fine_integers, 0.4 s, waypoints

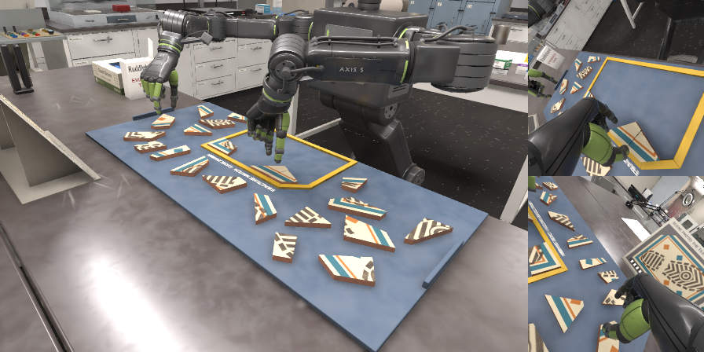R 562 -214 83, 0 1 -100, 87 49 0, 31, tips 15 15 125, 14 79 125, 6 44 74, -10 40 66, -21 38 59. L 486 142 61, 13 16 -98, 36 91 20, 28, tips 15 -17 125, 15 -76 125, 6 -44 74, -10 -40 66, -21 -39 60. Base. Camera 951 663 399, -56 -66 -49, -77 63 2
56210,-21401,8346,-15878,-27098,-91,3133,1485,1496,12472,1448,7893,12546,604,4364,7403,-951,3993,6572,-2121,3850,5923,48586,14155,6132,5721,29794,2808,2773,1502,-1732,12465,1499,-7635,12532,630,-4375,7423,-993,-4010,6596,-2148,-3875,5966,0,0,0

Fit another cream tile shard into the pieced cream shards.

56223,-21511,8387,-15780,-27181,-207,3142,1503,1506,12473,1445,7897,12547,605,4374,7351,-956,3992,6561,-2078,3854,5850,46591,9597,8296,820,31005,2632,2601,1531,-1820,12444,1495,-7404,12531,630,-4388,7379,-996,-4015,6613,-2087,-3881,5910,-20,-22,-2
